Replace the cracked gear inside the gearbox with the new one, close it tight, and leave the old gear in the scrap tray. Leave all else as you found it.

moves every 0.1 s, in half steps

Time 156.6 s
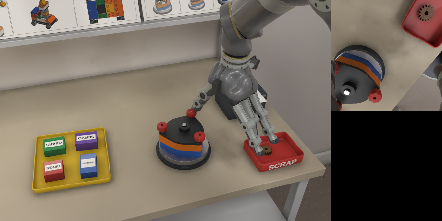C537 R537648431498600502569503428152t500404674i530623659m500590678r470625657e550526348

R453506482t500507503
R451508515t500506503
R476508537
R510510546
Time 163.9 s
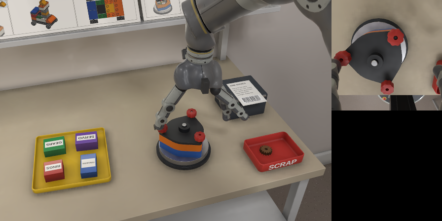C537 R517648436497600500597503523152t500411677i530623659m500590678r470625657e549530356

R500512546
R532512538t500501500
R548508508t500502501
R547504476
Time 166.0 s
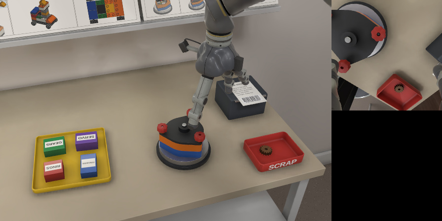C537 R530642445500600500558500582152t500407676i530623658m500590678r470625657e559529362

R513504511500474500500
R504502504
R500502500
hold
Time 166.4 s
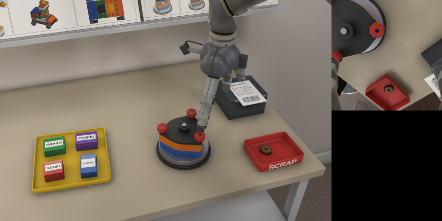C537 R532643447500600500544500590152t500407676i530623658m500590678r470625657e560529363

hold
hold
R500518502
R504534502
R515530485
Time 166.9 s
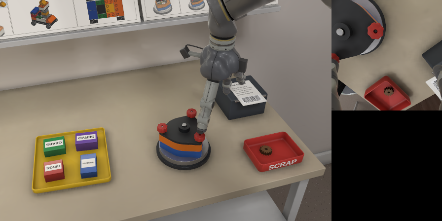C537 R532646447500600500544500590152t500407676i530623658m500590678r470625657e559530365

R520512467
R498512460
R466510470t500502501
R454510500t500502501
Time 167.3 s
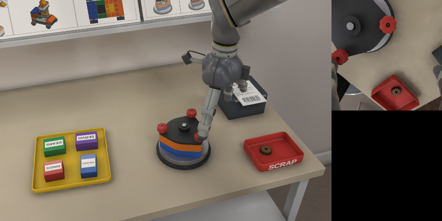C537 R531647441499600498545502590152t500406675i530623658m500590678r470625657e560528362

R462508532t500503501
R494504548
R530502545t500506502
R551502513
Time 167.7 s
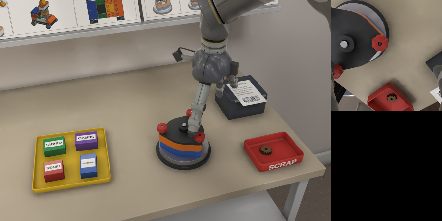C537 R528648448499600498545502589152t500401673i530623658m500590678r470625657e557532367

R553504479t500510504
R522506455t500509504
R488506453t500508504
R461508476
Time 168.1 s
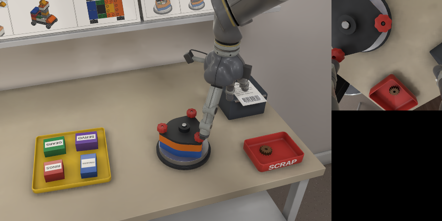C537 R533647442498600498545502589152t500410676i530623658m500590678r470625657e561528362

R452510506
R470512536
R498510548t500502501
R530510533
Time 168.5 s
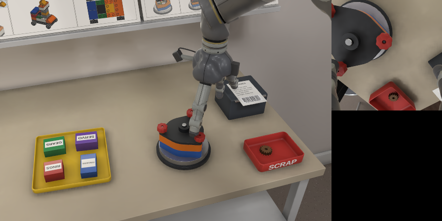C537 R528648447499600497544503590152t500406675i530623658m500590678r470625657e557532367

R550508507
R543506474
R518506451t500507503
R480508457
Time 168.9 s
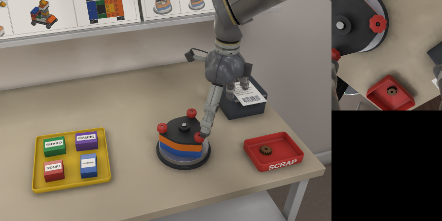C537 R534647444498600498545502589152t500408676i530623658m500590678r470625657e561529363

R455510478
R455510514
R472510543
R508510548t500503502
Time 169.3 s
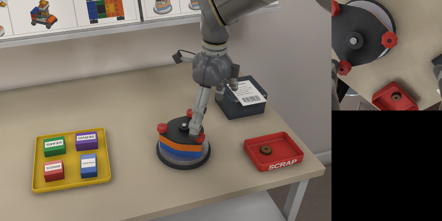C537 R527648445499600498544502590152t500407676i530623658m500590678r470625657e557531366

R542506532
R552504497
R542506466t500509504
R506508452
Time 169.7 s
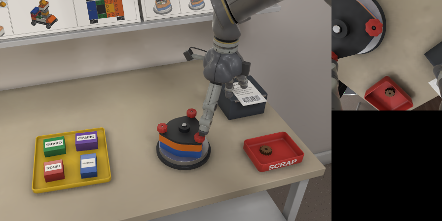C537 R534648447499600498545503589152t500406676i530623658m500590678r470625657e561530365

R472508459
R455510488
R455512522t500503501
R482512545t500502500
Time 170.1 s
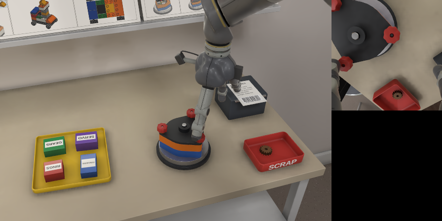C537 R528648443499600498544503590152t500409677i530623658m500590678r470625657e558530364

R514510547
R541508522
R552506491
R532506462t500508504
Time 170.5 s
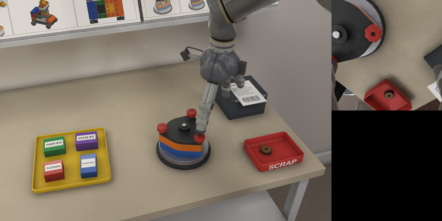C537 R533648448499600498545503589152t500406675i530623658m500590678r470625657e560531367

R501506450
R468508468
R450510495
R461512528
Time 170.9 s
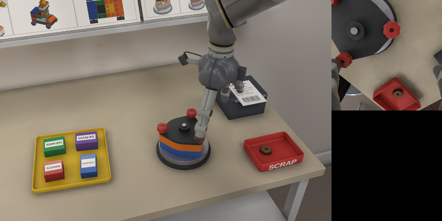C537 R529648442499600498544502590152t500410677i530623658m500590678r470625657e559529363

R486510549t500502501
R524508541t500503501
R547506520
R539500488
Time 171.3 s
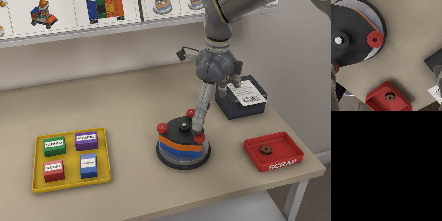C537 R531648449499600498545503589152t500405675i530623658m500590678r470625657e559532368

R516498467t500508503
R502500470
hold
Rt500500501
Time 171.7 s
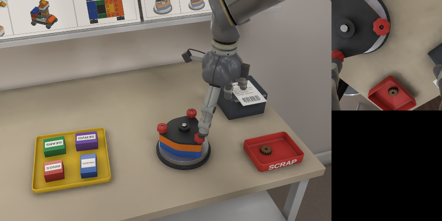C537 R533647444499600499545501589152t500412677i530623658m500590678r470625657e561529364

Rt500498500
R502502496t500498500
R502488496t500497499
R500472496502496498500t500500498i500501499m500495500
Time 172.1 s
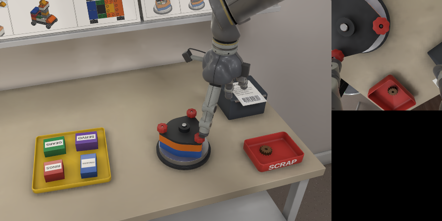C537 R533646444500600499545501589152t500410678i530623658m500590678r470625657e561528363

R490470497502486500500t500509498m500487500
R482480495502476500500m500487500
R476488493500466498500t500509499i500502498m500488500
R472490491500460498500t500507499m500488500
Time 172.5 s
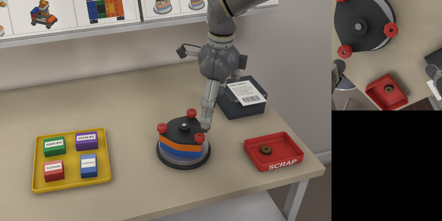C537 R530641443500600500529500596132t500420676i530622659m500575678r470625657e561527361

R470492492500458500500t500507500m500488500
R468492492500458500500t500507500m500488500
R467494490500458500500t500507500m500488500e492500496
R469498490500458500500t500508499m500488500
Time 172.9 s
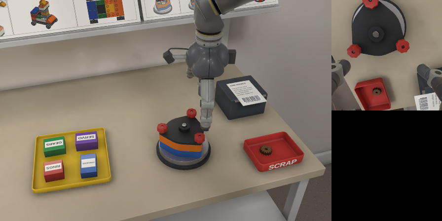C537 R523640441500600500496500600109t500428676i530622659m500560678r470625657e561527361

R469498490500458500500t500508499m500488500
R470498492500460500500t500509500m500488500
R470498492500460500500t500509500m500488500
R470500492500458500500t500510500m500488500
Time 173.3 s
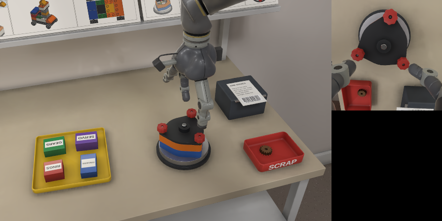C537 R516639439500600500465500593085t500437676i530622659m500546678r470625657e560528361

R470500492500458502500t500510500m500488500
R470500492498458502500t500510500m500488500
R469502490500458500500t500510500m500495500
R469504490500458500500t500512500m500495500
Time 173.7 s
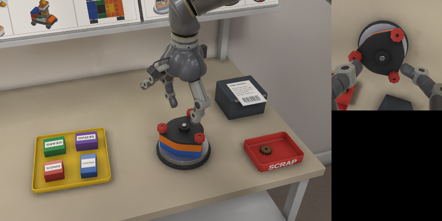C537 R509639437500600500436500577060t500449676i530622659m500532678r470625657e559529362

R469504490500460500500t500512500m500496500
R468506492500460500500t500512500
R468508492500458500500t500512500
R469508490500458500500t500501500m500498500
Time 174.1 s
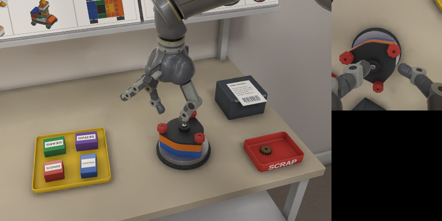C537 R502641435500600500415500552043t500462676i530622659m500529678r470625657e557530364

R476510491500464500500t500503499i500501499m500492498r500497503
R482510495500474500500t500502500i500503497m500499500r500501500
R488506497500486500500t500506499i500502498m500495499r500498502
Rt500503500i500503497m500504501r500501499
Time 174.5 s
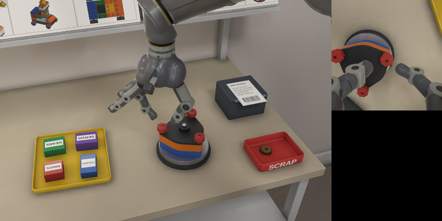C537 R497643433501600500406501533036t500465676i530621660m500525677r470624658e556532366

Rm500501500
Rt500502501i500505496m500504501
R502502500500498502500t500503500i500504496m500501500
R500506500500490502500i500503497m500496499r500502498
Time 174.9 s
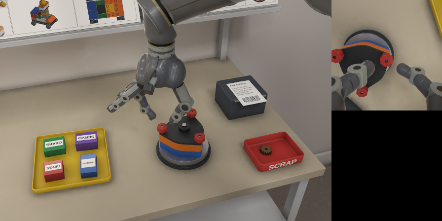C537 R497643433500600500405500532036t500468676i530623658m500527678r470622659e556532366

R500508500500482500500t500507498i500497502m500487497r500499500
R500510502500478500500t500503500i500501500m500497500r500502498
R500510500500480500500t500509498i500496503m500491497r500501499
R500514500500488500500t500499501i500502498m500507502r500505496
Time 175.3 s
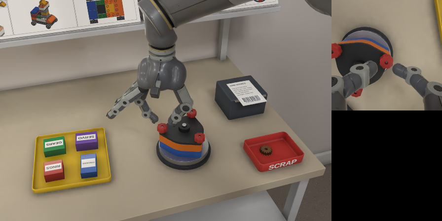C537 R497645433500600500402500518022t500473675i530622659m500519676r470619662e556532367

R500522500
R500526500r500505496
R502524500t500503501i500502499m500497501
R502514500500502500500t500505500r500502498
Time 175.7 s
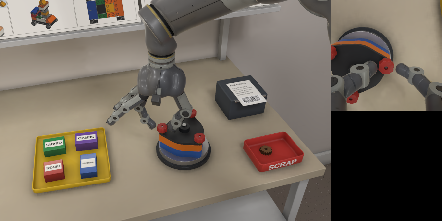C537 R497650433500600500401500516029t500472676i530625657m500525678r470623658e555534369

R500504500t500505500m500495500
R500500500500504500500t500506500m500494500
Rt500503499m500495498
R500500500500504500500t500509496i500496503m500485494r500495504
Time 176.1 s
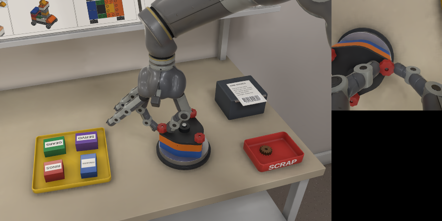C537 R497651433500600500402500519018t500478676i530625657m500519678r470624657e555534369

Rt500516494i500493506m500476490r500493506
R500498500500504500500t500517494i500493506m500474489r500492506
R500498500500510500500i500492506m500475489r500492506
R500498500500542500500i500492506r500492506
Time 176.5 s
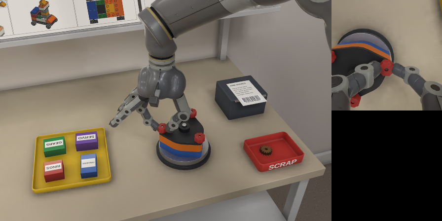C537 R497651433500600500402500522014t500479675i530618663m500517677r470617663e555534369

R500498498500576500500i500492506r500492505
R500500498500590500500t500517493i500492505r500492505
R500500500500592500500i500492505r500492505
R500500500500594500500r500492505
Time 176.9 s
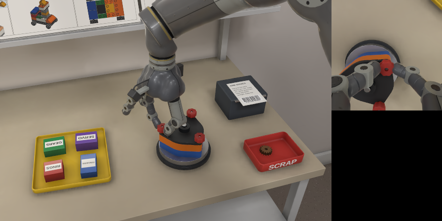C537 R497651433500600500436500577017t500478676i530606671m500518678r470606671e551534366

R500500500500588500500i500494503r500492505
R500500498500554500500
Ri500495502r500496502
Ri500495502r500499500
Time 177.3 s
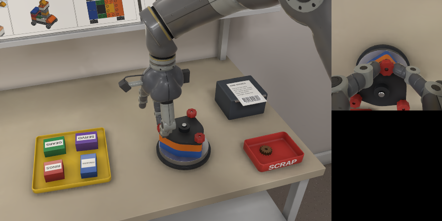C537 R497651433500600500473500596018t500478676i530600674m500519678r470598675e549534364

Ri500495502r500499500
R498500500500508500500i500496502r500498500
R498500500500538500500
R498500500500566500500
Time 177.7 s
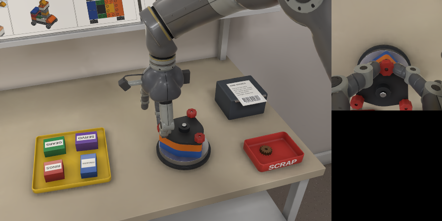C537 R497651433500600500484500599018t500478676i530595676m500519678r470595676e548534363

R498500500500550500500
hold
hold
R498500500500500500500t500514495m500479492r500499500
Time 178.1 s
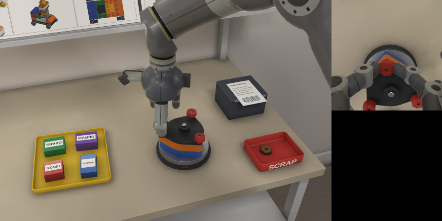C537 R497651433500600500505500600018t500478676i530595676m500519678r470595676e547534362

R498500500500496500500t500505499m500493498r500499500
R498500500500494500500t500499500m500501500r500501500
R498500500500494500500t500498500m500502500r500501500
R500500500500494500500t500497500m500502500
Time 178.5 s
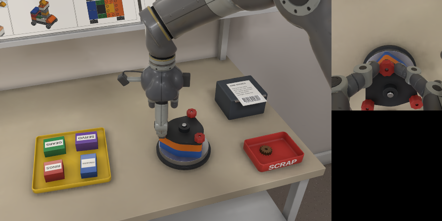C537 R497651433500600500501500600022t500476676i530595676m500521679r470596676e547534362

R500496500500496500500t500496500m500503500
R502470500500498500500t500493499i500515492m500508499r500514493
R508444506500496500500t500495499i500520489m500506499r500520489
R540448532500484500500i500523486r500519488
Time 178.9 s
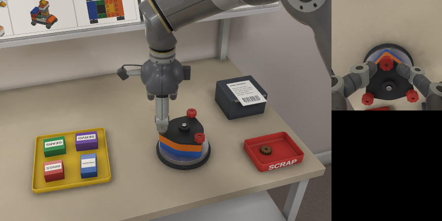C537 R498644434499600500498500600034t500471676i530607670m500528678r470607670e549532361

R573472558500472498500t500499500i500515489m500501500r500515489
R588500574498466498500i500510492r500510492
R584514568498466500500i500506495r500507494
R550512540500480500500
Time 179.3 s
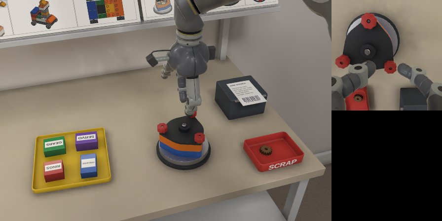C537 R515642448500600499474501597036t500469676i530623658m500529678r470622659e557533368

R517504513502494500500i500501499r500502498
R500500498
hold
R502502500500500500500
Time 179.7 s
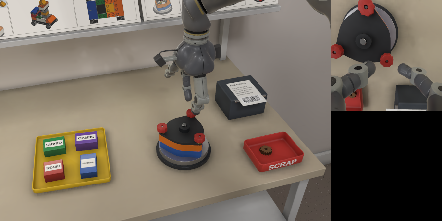C537 R517643449500600500471500596036t500469676i530623659m500529678r470624657e557533368

R498508500500496500500t500504499i500501499m500493498r500499501
R496518500500494500500t500502500i500502498m500498500r500501500
R498522500t500506499i500501499m500492498r500498502
R500522500t500499500i500503497m500502501r500501500e488508503
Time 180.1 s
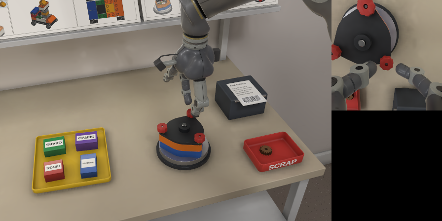C537 R517646449500600500468500595029t500472675i530622660m500524677r470624657e557534370

R500522500t500499501i500504496m500502501
R500524500t500503501i500503497m500499502
Rm500496501
R500504500500502500500t500505500m500495500
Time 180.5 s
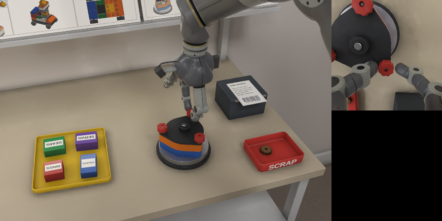C537 R517651449500600500468500595026t500474676i530621660m500523679r470624658e555536370

R500500498500504500500t500505500m500494500
R500500500500504500500t500500499m500494500
R500500500500504500500t500503499m500495498r500501499
Rt500510496i500501499m500486494r500498502
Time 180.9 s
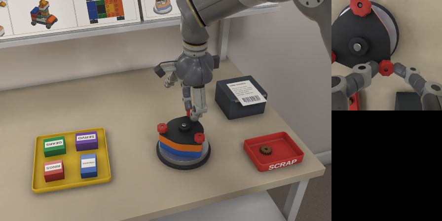C537 R517650449500600500471500596021t500475676i530621661m500520679r470624658e555536370

R500500498500504500500t500517494i500497502m500478490r500494505
R500500498500510500500t500518493i500494505m500475488r500491507
R500498500500542500500i500493505m500475489r500491507
R500498500500576500500i500495503r500492506
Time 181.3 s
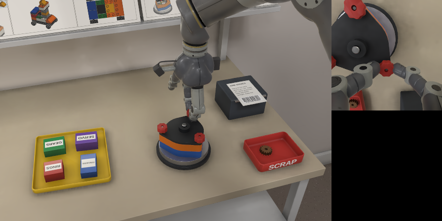C537 R517651449500600500486500599018t500478675i530613667m500519678r470615665e554536370

R500498500500590500500i500496503r500492505
R500498500500594500500i500493504r500492505
R500498500500594500500m500474489r500493504
R500498498500586500500i500497502r500493504
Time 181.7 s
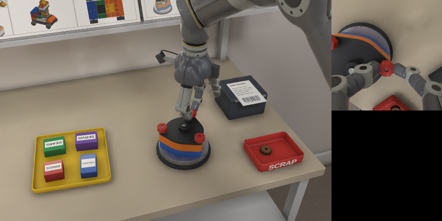C537 R517651449500600500554500584018t500478675i530605672m500519678r470606671e549537367

R500498498500554500500i500496502r500494503
R498498498500520500500r500495503
Ri500497501r500496502
Ri500497501m500474488r500497501
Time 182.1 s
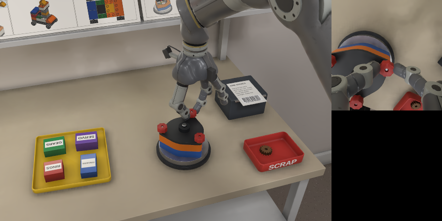C537 R517651449500600500572500569018t500478675i530601674m500519678r470598675e547537366

Rt500513496m500480492r500499500
R500498500500498500500t500504499i500500501m500493498r500501499
R500500500500496500500t500499500i500502499m500501500r500502499
R500500500500494500500t500498500m500502500
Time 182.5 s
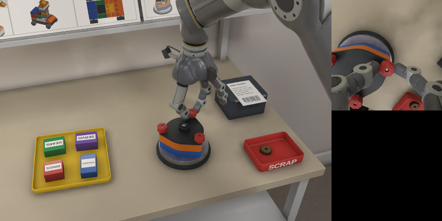C537 R517651449500600500571500571022t500477676i530600674m500521679r470599675e547537366

R500500500500494500500t500497500m500502500
R500500500500494500500t500496500m500503500
R500494498500494500500t500493500i500512493m500507500r500512493
R502470500t500495500i500516490r500519488
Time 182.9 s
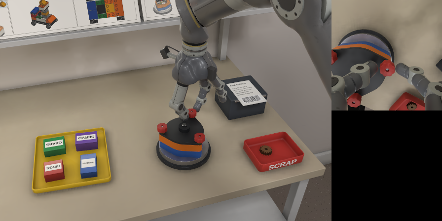C537 R516649449500600500567500574032t500471676i530607670m500526679r470605671e547537366

R504446492i500516489m500504500r500518488
R508448452i500512490r500513490
R515470407498502500500i500508493r500508493
R518496387498504500500i500506495r500505496
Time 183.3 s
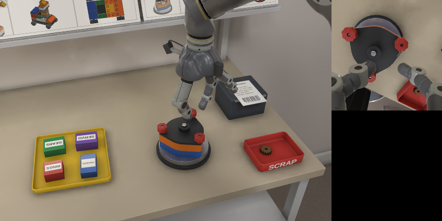C537 R519641435500600501568500573036t500470676i530622659m500529679r470622659e553528356

R519514395r500503497
R511514437r500502499
R503504480
hold
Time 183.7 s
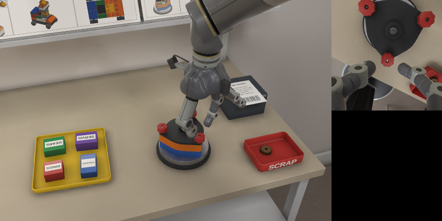C537 R521643424500600500569500573036t500469676i530625657m500529679r470625656e557522347

hold
R502518502t500501500m500498499
R502534504t500504499i500498502m500492498r500499501
R500536504t500501500i500500501m500498500r500500499
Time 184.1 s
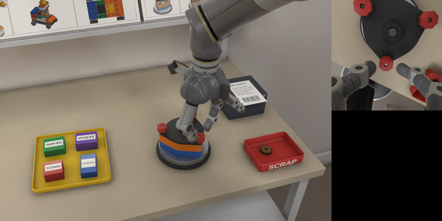C537 R521648425500600500569500573030t500471676i530624657m500525677r470624657e556524349

R500528500t500505499i500497502m500493498r500499501
Rt500503500i500500499m500498500r500501499
R500504500500502500500t500504500m500496500
Rt500504500m500498501
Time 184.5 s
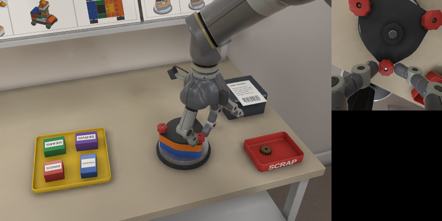C537 R521650425500600499569500572023t500475675i530619662m500521677r470623659e554525351

R500500500500504500500t500504501m500497501
Rt500499500m500496500
R500500500502504500500t500504499i500505496m500493498r500501499
Rt500510496i500501499m500484493r500498502
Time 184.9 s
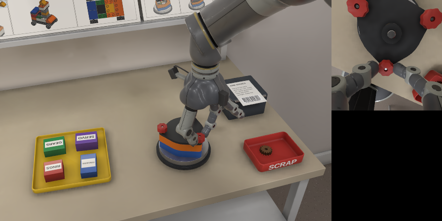C537 R521650425500600500571500570020t500476676i530620661m500519678r470622659e554525351

R500500500500510500500t500517493i500497503m500476489r500494505
R500500500500542500500i500493506r500491507
R500500500500576500500t500517494i500493505m500476490r500491506
R500498500500590500500i500493505r500494504
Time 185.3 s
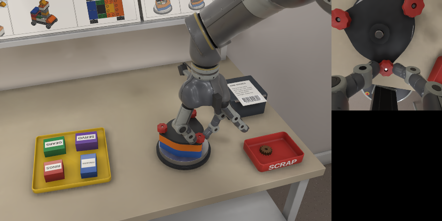C537 R521651425500600500593500537018t500477675i530611668m500519677r470609670e552525349

R500498500500594500500i500496503r500498501
R500500500500594500500t500516494m500475489
R500500500500586500500
R500498502500554500500
